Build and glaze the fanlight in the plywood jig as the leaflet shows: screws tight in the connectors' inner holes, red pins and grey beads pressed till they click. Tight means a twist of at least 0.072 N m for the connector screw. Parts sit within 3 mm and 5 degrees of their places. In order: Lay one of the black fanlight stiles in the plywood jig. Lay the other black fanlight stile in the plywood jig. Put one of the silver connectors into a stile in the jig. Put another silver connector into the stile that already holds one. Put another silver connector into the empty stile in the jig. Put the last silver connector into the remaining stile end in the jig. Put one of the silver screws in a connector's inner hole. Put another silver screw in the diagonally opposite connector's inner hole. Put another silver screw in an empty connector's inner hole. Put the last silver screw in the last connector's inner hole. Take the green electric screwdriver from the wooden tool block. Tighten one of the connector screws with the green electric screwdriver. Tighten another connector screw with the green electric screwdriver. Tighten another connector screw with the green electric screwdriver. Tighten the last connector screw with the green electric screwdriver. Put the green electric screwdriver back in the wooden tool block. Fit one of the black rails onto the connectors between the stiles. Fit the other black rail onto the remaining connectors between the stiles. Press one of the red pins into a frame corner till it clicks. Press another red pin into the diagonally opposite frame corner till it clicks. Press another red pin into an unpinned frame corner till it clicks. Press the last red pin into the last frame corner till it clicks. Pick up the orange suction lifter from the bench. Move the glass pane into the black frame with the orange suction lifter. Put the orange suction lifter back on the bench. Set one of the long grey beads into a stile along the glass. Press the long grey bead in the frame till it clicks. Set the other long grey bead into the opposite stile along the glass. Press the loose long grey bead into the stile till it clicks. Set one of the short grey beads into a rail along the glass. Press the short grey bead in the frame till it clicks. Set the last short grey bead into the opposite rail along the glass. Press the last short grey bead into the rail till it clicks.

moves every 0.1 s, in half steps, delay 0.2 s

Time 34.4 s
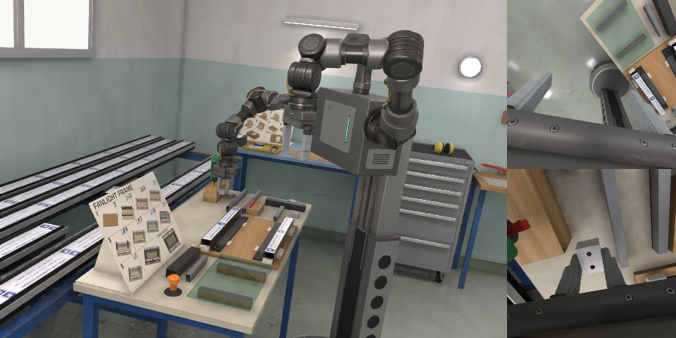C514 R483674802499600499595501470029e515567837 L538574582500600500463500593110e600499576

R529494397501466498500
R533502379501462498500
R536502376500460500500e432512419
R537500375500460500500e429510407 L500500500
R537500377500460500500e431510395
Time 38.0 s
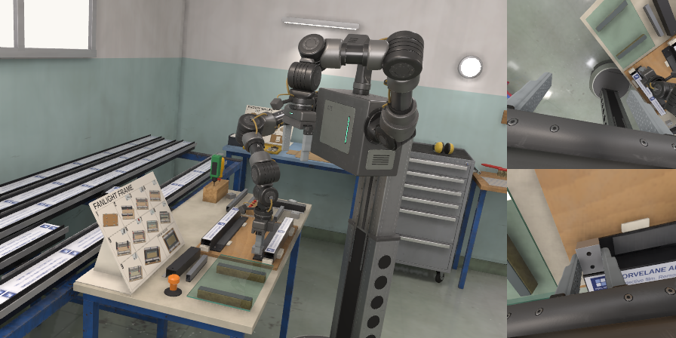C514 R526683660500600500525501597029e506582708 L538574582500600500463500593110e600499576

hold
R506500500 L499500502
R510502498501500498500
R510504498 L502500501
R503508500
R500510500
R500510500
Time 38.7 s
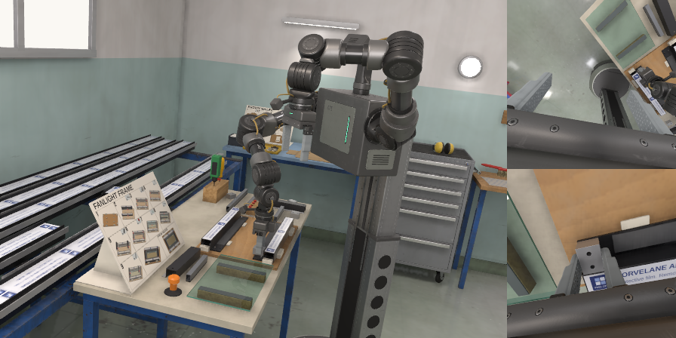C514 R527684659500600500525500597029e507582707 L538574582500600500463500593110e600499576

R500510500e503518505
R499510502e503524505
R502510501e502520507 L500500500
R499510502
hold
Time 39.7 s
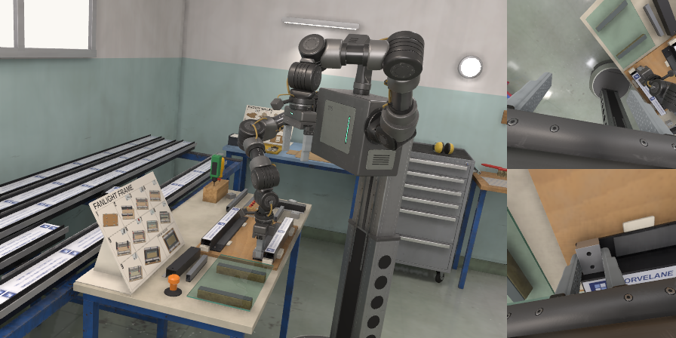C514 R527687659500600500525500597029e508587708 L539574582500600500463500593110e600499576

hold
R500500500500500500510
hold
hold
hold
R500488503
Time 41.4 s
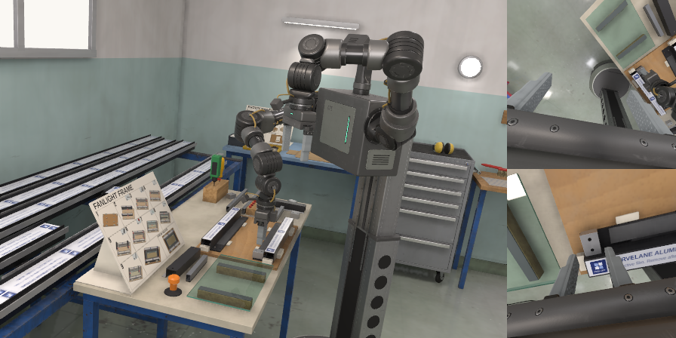C514 R527674659500600500525500597039e504579709 L538574582500600500463500593110e600499576

R503502500
hold
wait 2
B496500496
B485500484
B469501471
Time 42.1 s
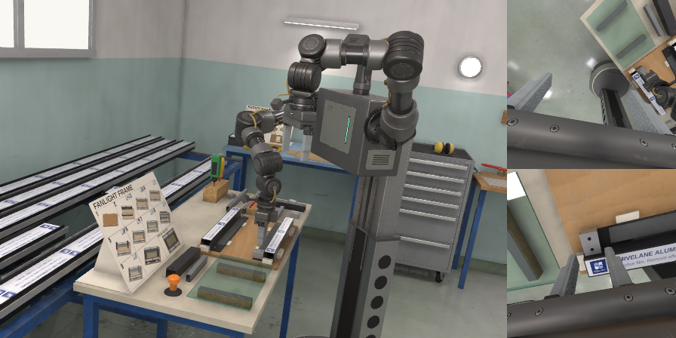C514 R527674659500600500525500597039e505579709 L538574582500600500463500593110e600499576

R504496508 L507494511 B456501462
B449501455
L515492510 B448502451
B452501453
B462501464
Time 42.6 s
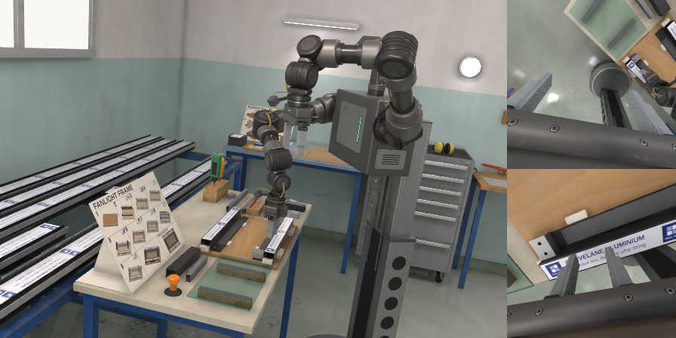C514 R540674680500600500539501592039e522579729 L540574602500600500478500597110e600499585

L488508490 B476500477
hold
R495502496 L494504495
hold
hold
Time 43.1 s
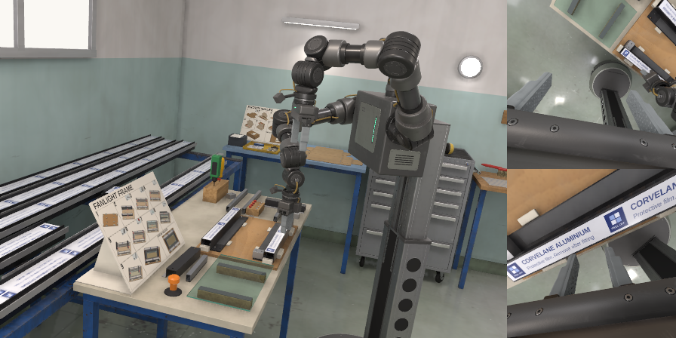C514 R551674692499600500548501588039e541579745 L544574614500600500486500599110e602499593

R503498503 L505496504
hold
hold
hold
L497502497
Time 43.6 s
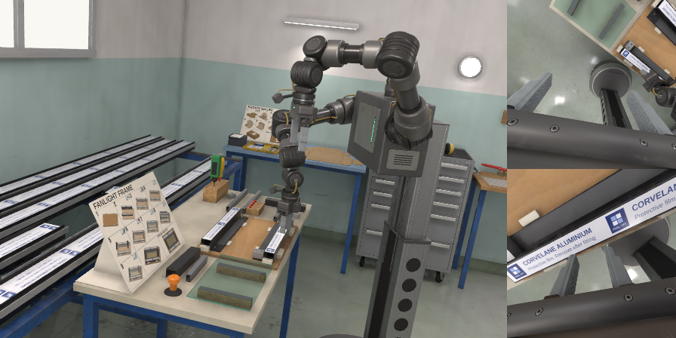C514 R551674692499600500548501588039e541579745 L543574614500600500487500599110e601499593

hold
hold
R508498528500498500504
R513500556
R518500588500496500500
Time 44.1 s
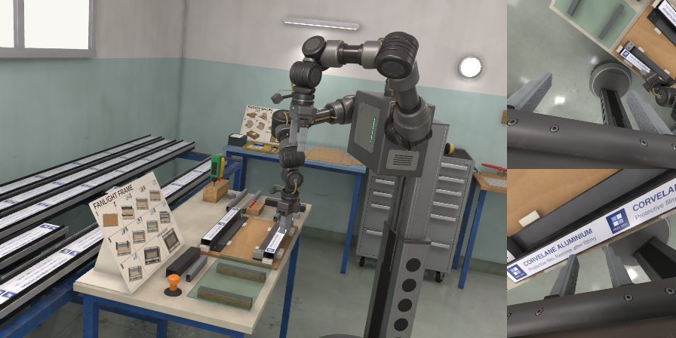C514 R551674692500600500548500588039e541579745 L543574614500600500487500599110e601499593

R521502609
R524500621500494500500
R527500624500494497500
R528500622501494498500e485496605
R528502622501496498500e492496603
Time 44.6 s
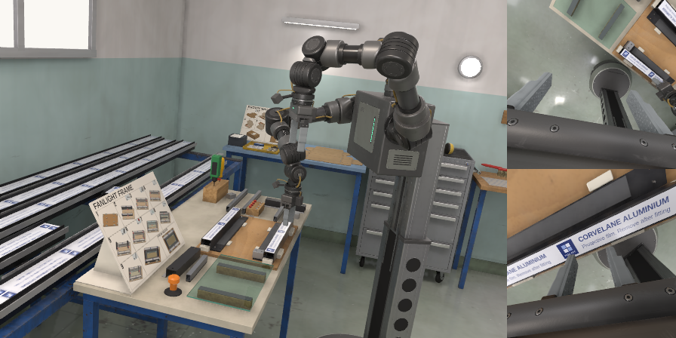C514 R556674717499600500544501590043e535580765 L542574614500600500487500599110e601499593

R526502621500496500500e499494604
R526502621500494500500e506498612
R525502623501494498500e515502617
R526504621501494498500
R527510624
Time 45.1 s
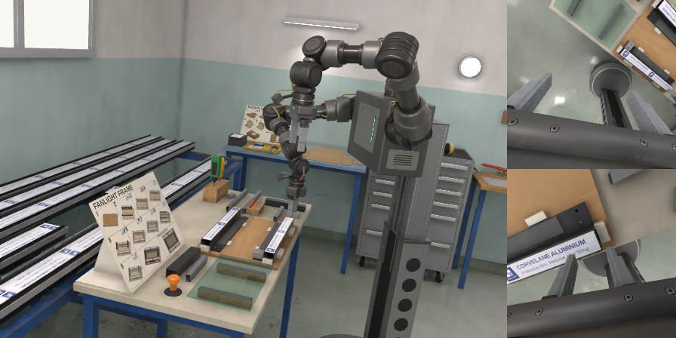C514 R562675748499600499540501592043e533579792 L543574614500600500487500599110e601499593

R526514621500496500500
R526518613500494500500
R522516599
R517512577500496500500e554496585
R512508554
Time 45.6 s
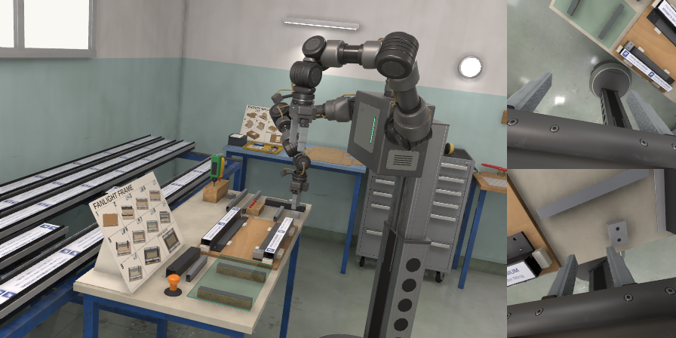C514 R568678778500600499536501593043e544581826 L543574614500600500487500599110e601499593

R505504528
hold
hold
R500500500
hold
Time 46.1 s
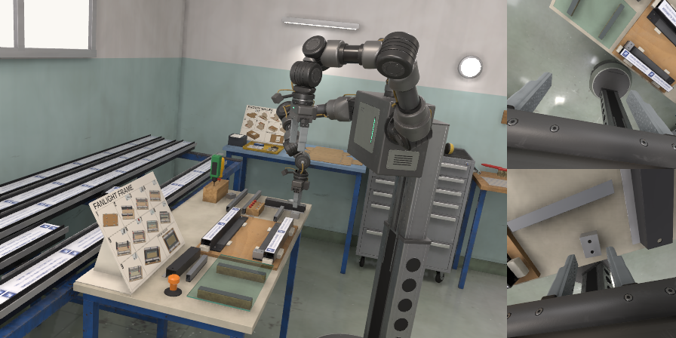C514 R570679787500600499535501594043e553581840 L543574614500600500487500599110e601499593

R500508500
R500524500
R500540500502500501500
R499550502
R500546500
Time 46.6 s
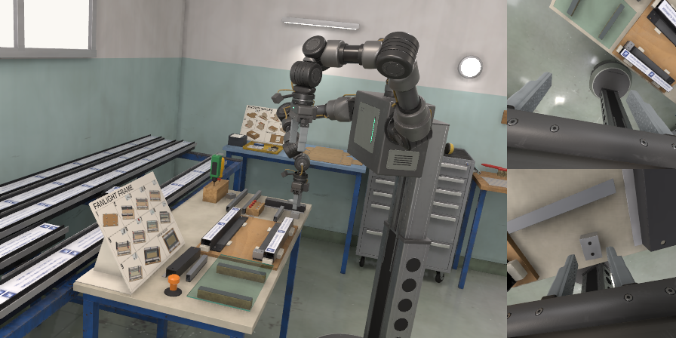C514 R570682787500600500535500594043e553582840 L543574614500600500487500599110e601499593

R500536500
R500522500
R500510500
hold
hold
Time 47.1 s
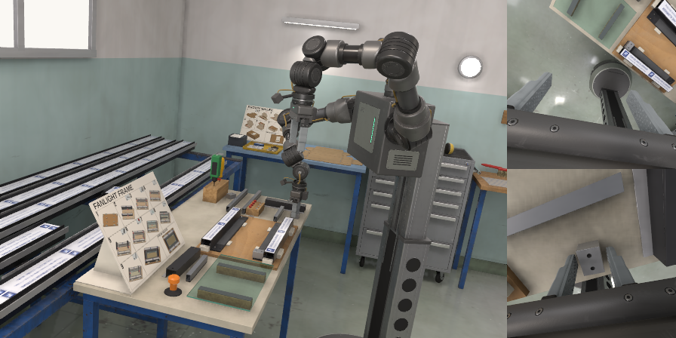C514 R570692787500600500535500594043e555589839 L543574614500600500487500599110e601499593

R500500500500500500460
R500500500500500500460
R500500500500500500460
R502500501500500500470
hold
hold
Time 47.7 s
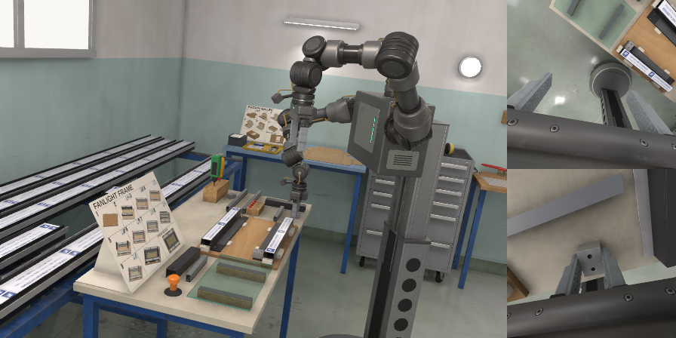C514 R570692787499600500535500594029e555589839 L543574614500600500487500599110e601499593

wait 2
R500478497
R495458491
R482452469500498497500
R467458443500496497500e446470437
R450458419501494498500e432468409
R442456404502492501500e433466397
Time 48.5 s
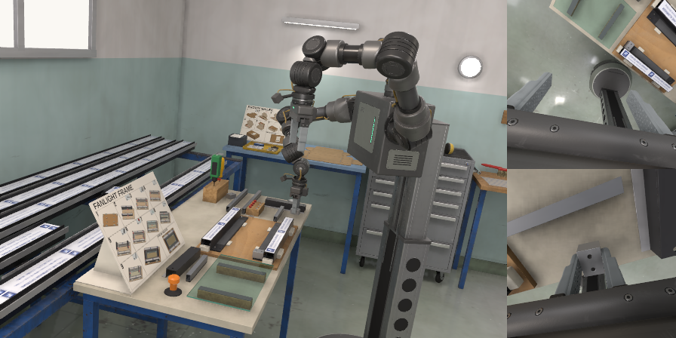C514 R569685785500600500535500594029e553586837 L543574614500600500487500599110e601499593

R440456397500492500500e440462395
R441460399500492500500e451466399
R443468406500492500500e464474410
R451484415500494500500e474486419
R463512438499496502500
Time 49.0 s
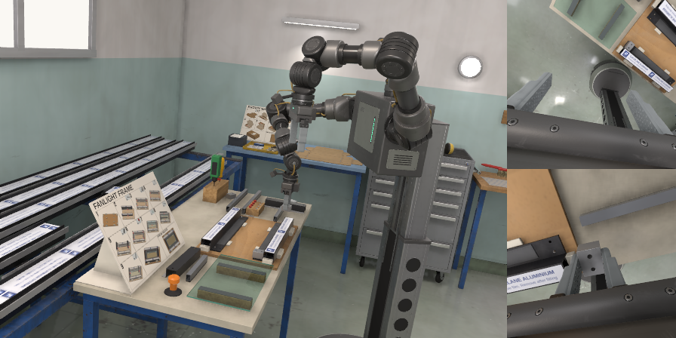C514 R555675762500600500529500596029e537577813 L542574614500600500487500599110e601499593

R478538461
R492550485
R497546497
R500528500
hold
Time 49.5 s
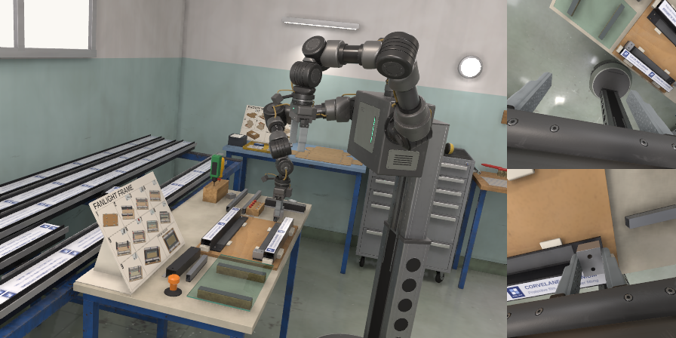C514 R547679748500600500526500597029e535580800 L543574613500600500487500599110e601499593

hold
hold
hold
R502500501
R506500500501500498500
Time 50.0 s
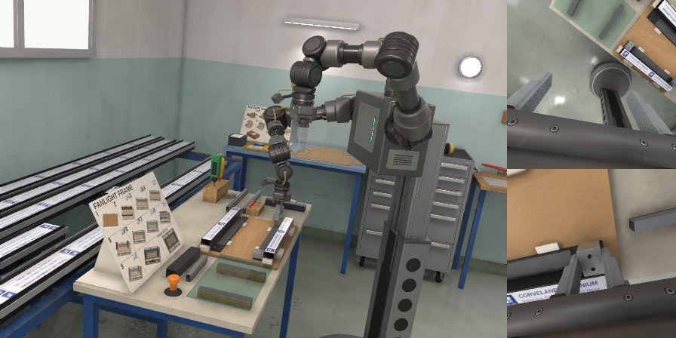C514 R547683748500600500526500597029e535583799 L543574614500600500487500599110e601499593

R511502499
R510502498
R506506500500498500500
R503510500
R502512501
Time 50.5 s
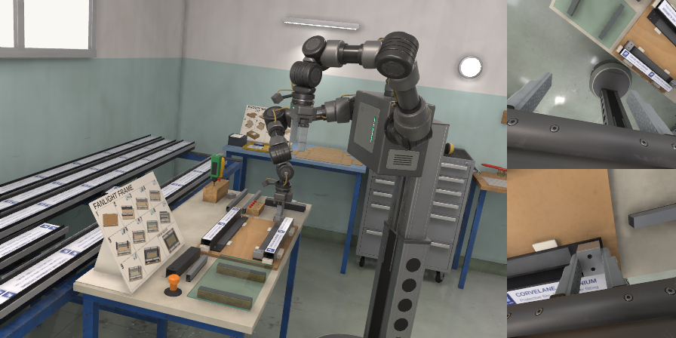C514 R549683747500600500525500597029e535583799 L543574614500600500487500599110e601499593

R502512501
R500512500
R500512500
R500512500
R500510500
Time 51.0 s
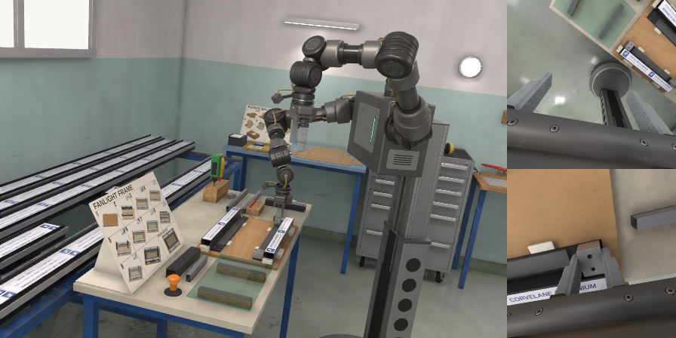C514 R549686747501600500525500597029e536585798 L543574614500600500487500599110e601499593

R500500500
hold
hold
hold
hold
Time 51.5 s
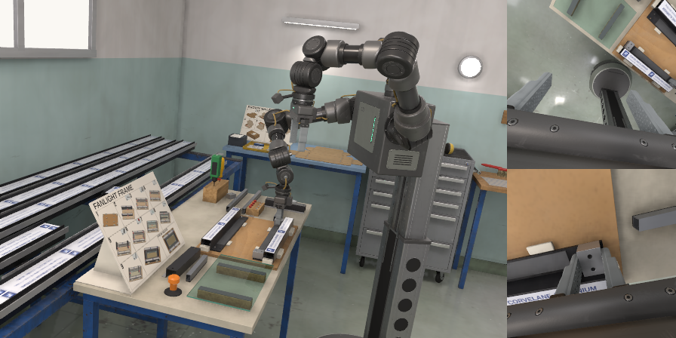C514 R549687747500600500525500597029e536586798 L543574614500600500487500599110e601499593

hold
R502500501500500500510
hold
hold
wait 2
R500482500
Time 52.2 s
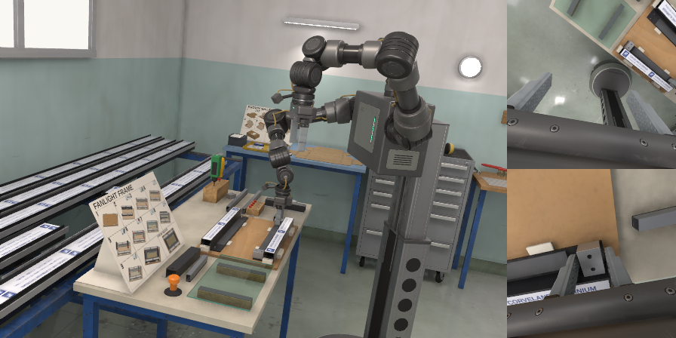C514 R549687747500600500525500597039e536586798 L543574614500600500487500599110e601499593

R500458500
R501442508499502502500
R506442521500504500504
R513458547500510500500
R521480575500514500500
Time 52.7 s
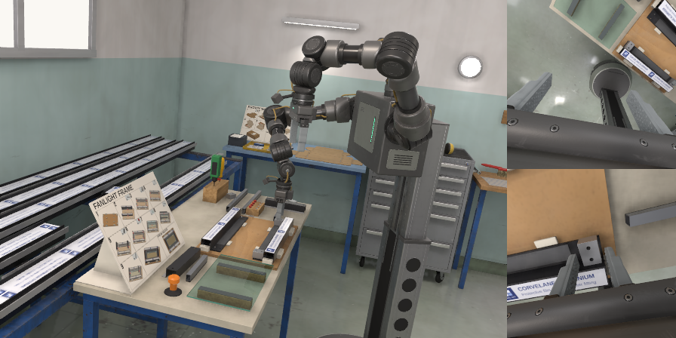C514 R549679749500600500526500597039e535582800 L543574614500600500487500599110e601499593

R527496598500518500500
R530504611500520500500e539492609
R532508618500522500500
R532508615500522500500
R532508615501522498500
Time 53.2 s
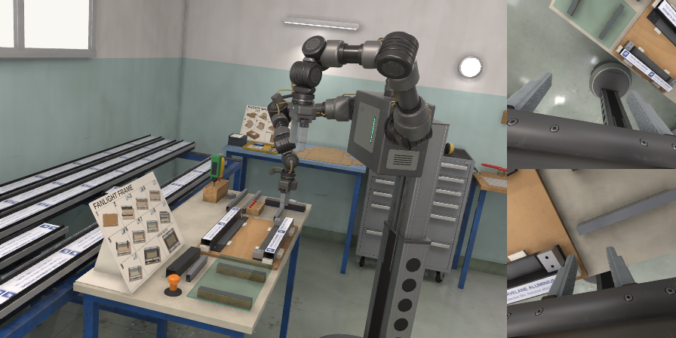C514 R555675770499600500539501592043e540577820 L543574614500600500487500599110e601499593

R530506614501522498500
R532506615500522500500
R532508615500522500500
R533508616500522500500
R532508615500522500500e611470582
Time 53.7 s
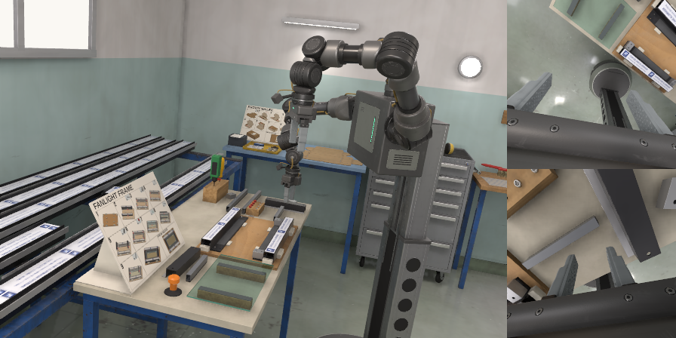C514 R562677799500600500556500583043e560576850 L543574614500600500487500599110e601499593

R529506608500522500500
R524504596500518500500
R521504578500514500500
R515504557502512501500
R509502533
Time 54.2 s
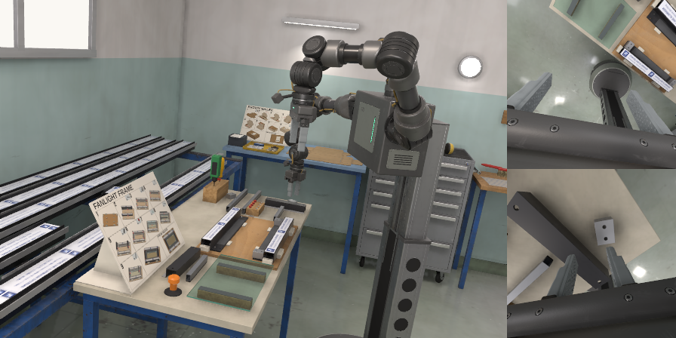C514 R569679827500600500570500571043e587570869 L543574614500600500487500599110e601499593

hold
R500500503500500500500
hold
hold
R500516500
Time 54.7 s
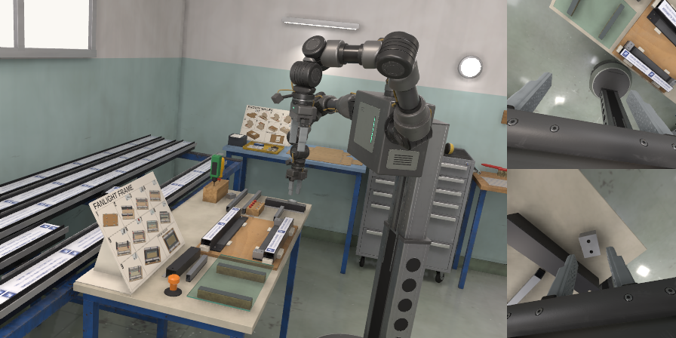C514 R571679833500600500573500568043e595568872 L543574614500600500487500599110e601499593

R498534499
R498548499
R498550499500502500500
R498542499
R500528500
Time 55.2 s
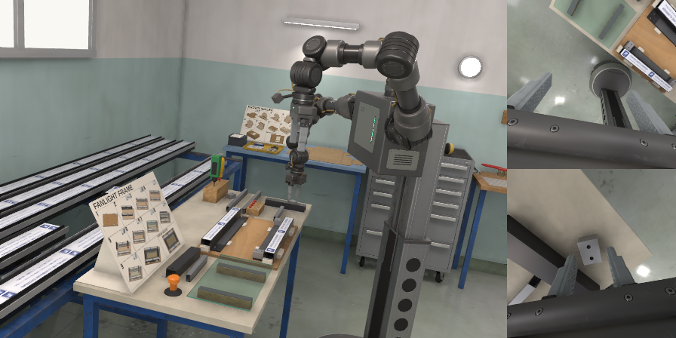C514 R571686832500600500573500568043e592571871 L543574614500600500487500599110e601499593

R500514500
hold
hold
R500500500500500500460
R500500500500500500460
R500500500500500500460
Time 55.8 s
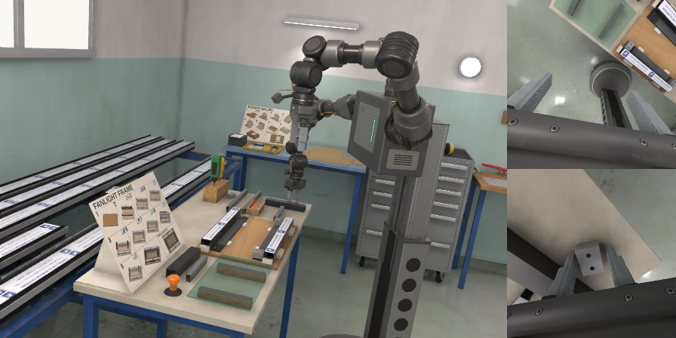C514 R571692832500600500573500568043e589574869 L543574614500600500487500599110e601499593

R500500500500500500468
hold
hold
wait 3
R500474497
R495446493500498500500
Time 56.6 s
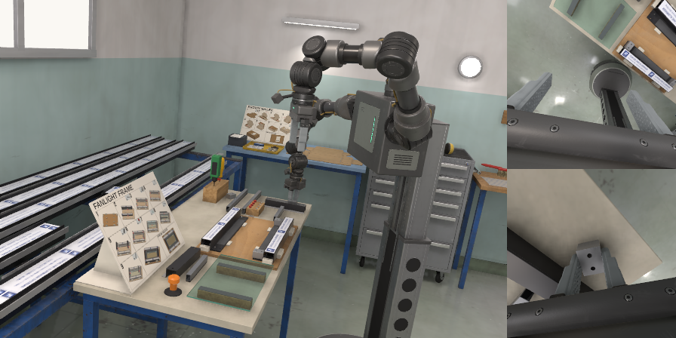C514 R571692832500600500573500568029e589574869 L543574614500600500487500599110e601499593

R484430479500496500500
R471432460498492499500
R452450436500486500500
R435474419501482498500
R424490407501480498500
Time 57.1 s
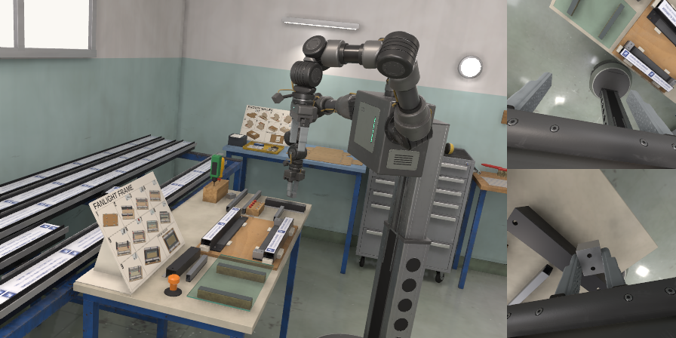C514 R567678827500600499571501571029e590570870 L543574614500600500487500599110e601499593

R420492402500478500500
R423492399500478500500
R424490400500478500500
R424490400500478500500
R423492402500478500500
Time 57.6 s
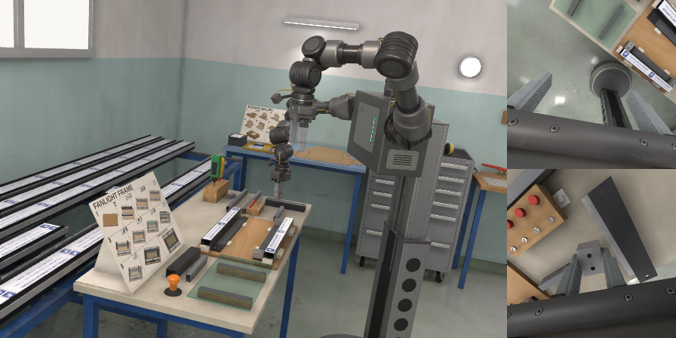C514 R548675803500600500556500583029e565573855 L542574614500600500487500599110e601499593

R420492402499480502500
R420490402499480502500e433494402
R422490400499478502500
R423490402500478500500
R429494407500480500500
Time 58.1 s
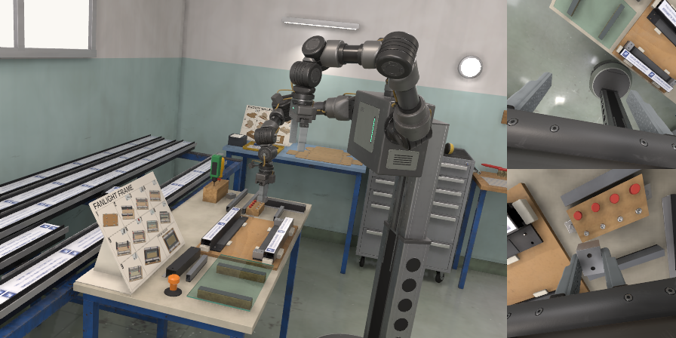C514 R528673778500600499540500592029e545574831 L542574614500600500487500599110e601499593

R437500419502482501500
R455522444500488503500
R473544467499494502500
R489554488
R496548499
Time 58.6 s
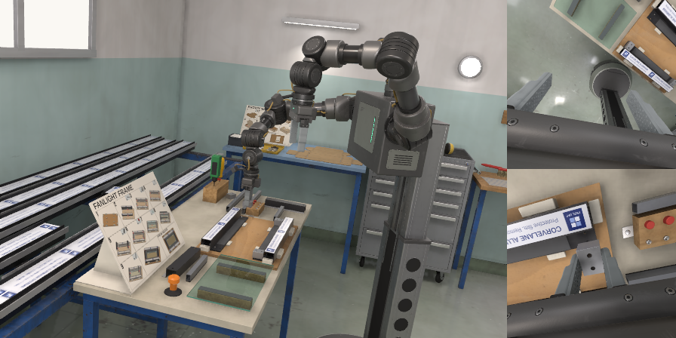C514 R513675758500600500526500597029e535575807 L543574613500600500487500599110e601499593

R500530503
hold
hold
hold
hold
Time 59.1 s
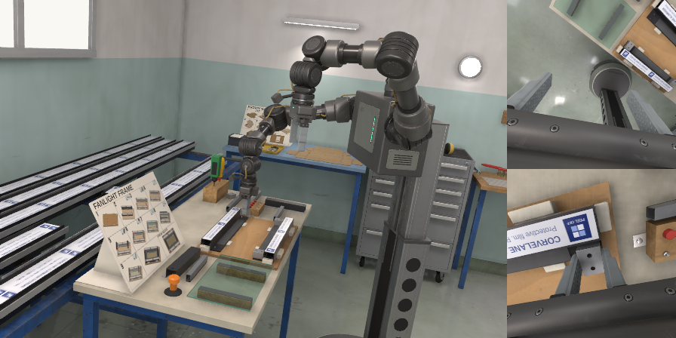C514 R512683757500600499526501597029e536581803 L543574614500600500487500599110e601499593

R497500500
R493502502500498500500
R493504502
R497506500
R498508499
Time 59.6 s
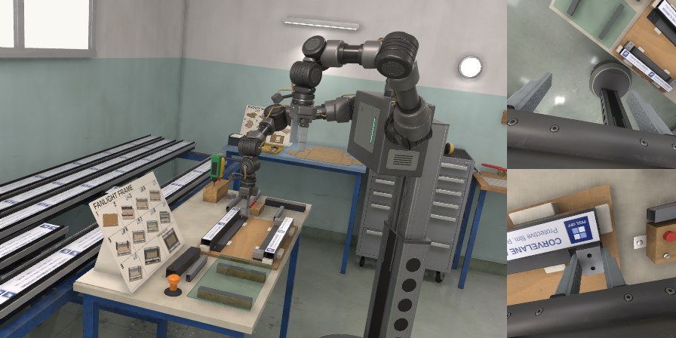C514 R511684757500600499525501597029e535581803 L543574614500600500487500599110e601499593

R500510500
R500510500
R502510501
R500510500
R500510500
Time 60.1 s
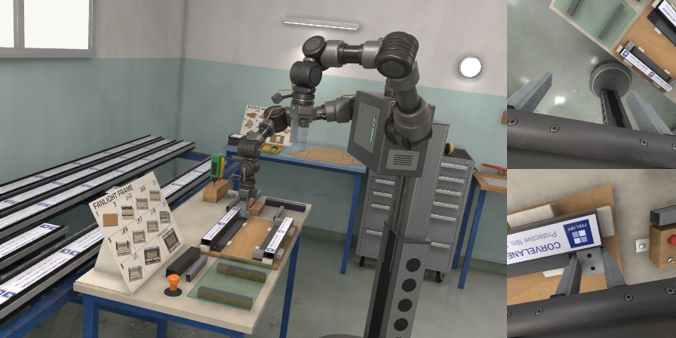C514 R510686757500600499525501597029e536583802 L543574614500600500487500599110e601499593

R500508500
R500500500
hold
hold
hold
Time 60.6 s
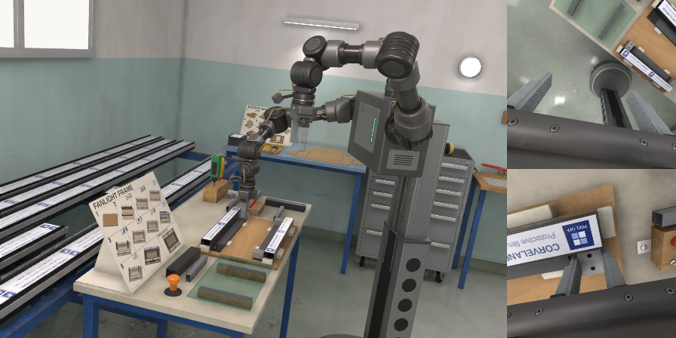C514 R511687757500600500525500597029e536584801 L543574614500600500487500599110e601499593

hold
hold
R502500501500500500510
hold
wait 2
R500496500
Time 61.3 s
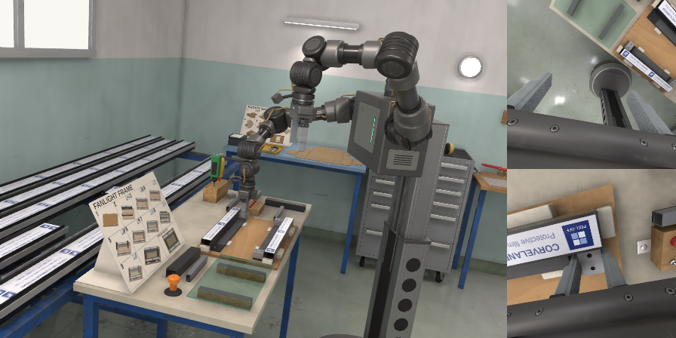C514 R511687757500600500525500597037e536584801 L543574614500600500487500599110e601499593

R500476500500492500500
R499454502502484501500
R501436511502474501500
R502434525500468500500
R501452555502464501500
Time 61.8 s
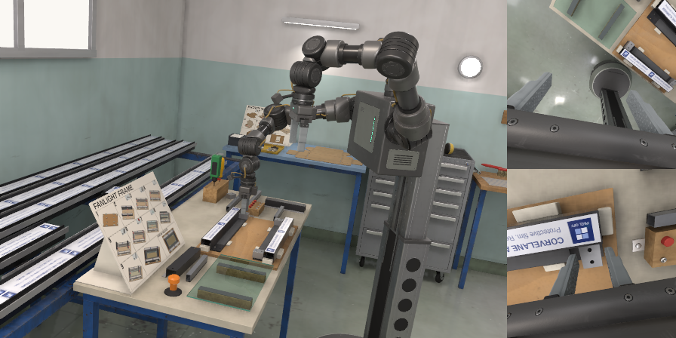C514 R510681757499600500518500598039e535580803 L543574614500600500487500599110e601499593

R499476585502464504500
R498494608499462510500
R497500615496460515500
R498502618495460519500e557482616
R496500617495460522500
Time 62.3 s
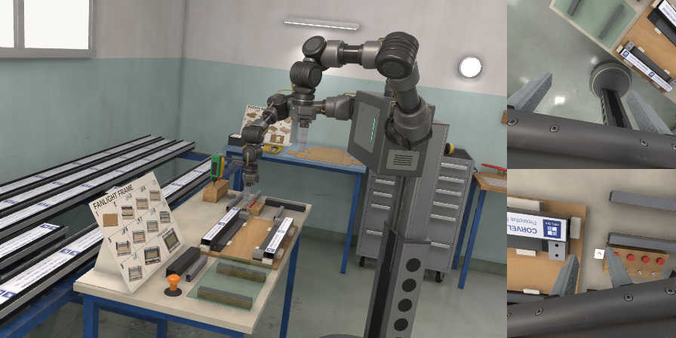C514 R510673776494600500486500599039e538571818 L543574614500600500487500599110e601499593

R497500615492460522500
R497500615490460521500
R498500618489458519500
R498502618490458518500
R487506612491464514500
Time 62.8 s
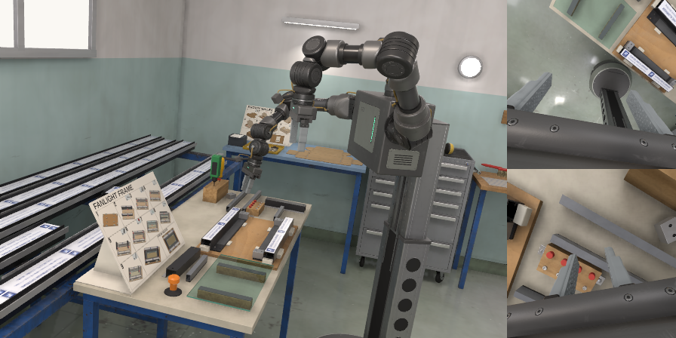C514 R509673806479597488452500588039e556568847 L543574614500600500487500599110e601499593

R474512606495472509500e526502522
R457518592496482505500
R444522573
R449520551500498500500
R463516534
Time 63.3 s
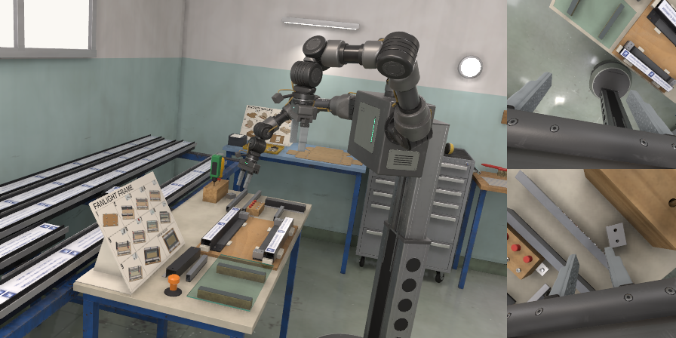C514 R503676832475594477432500573039e568568858 L543574614500600500487500599110e601499593

R480508520
hold
hold
hold
hold
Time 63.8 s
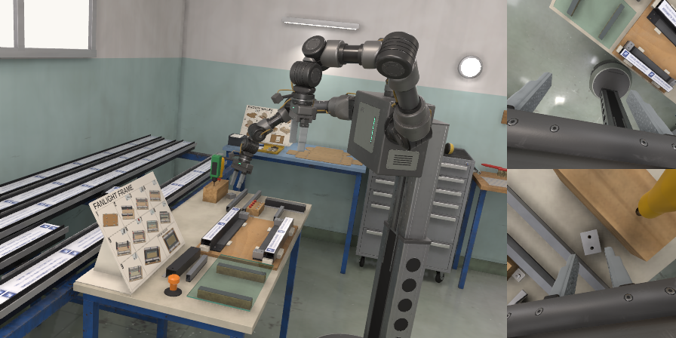C514 R496679839475594477432500573039e562572853 L543574614500600500487500599110e601499593

R492514494
R486530488
R484544484
R486548486
R491542489
